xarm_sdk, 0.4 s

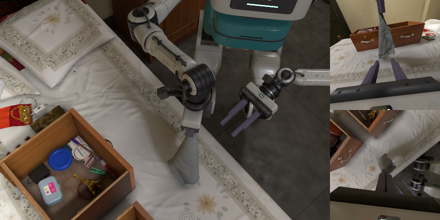R 571 -190 311, 0 0 -100, -100 9 0, 2. L 453 -51 154, 66 -65 -38, -71 -71 0, 44. Camera 1082 -224 1256, -52 -4 -85, -12 99 2
right.set_servo_cartesian([571.0, -189.8, 310.5, 180.0, 0.0, -95.1])
right.set_gripper_position(12)
left.set_servo_cartesian([453.0, -50.6, 153.8, 179.7, -67.9, -44.6])
left.set_gripper_position(293)

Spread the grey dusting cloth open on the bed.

right.set_servo_cartesian([571.0, -189.7, 310.6, 180.0, -0.1, -95.1])
right.set_gripper_position(0)
left.set_servo_cartesian([453.0, -50.6, 153.7, 179.7, -67.9, -44.6])
